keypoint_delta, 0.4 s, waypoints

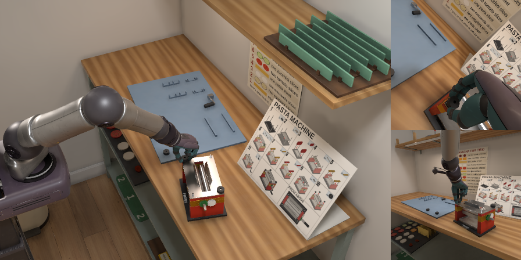R -51 1157 1198, -2 100 -1, 81 2 58, 17, tips 14 31 124, 24 63 126, 6 62 126, -10 42 57, -22 42 51. Base. Camera 1290, -1 65 76, 100 1 0

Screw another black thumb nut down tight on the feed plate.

R500499502511501532493500474t504517495i498489497m500492496r500501499l501499500 B500501500
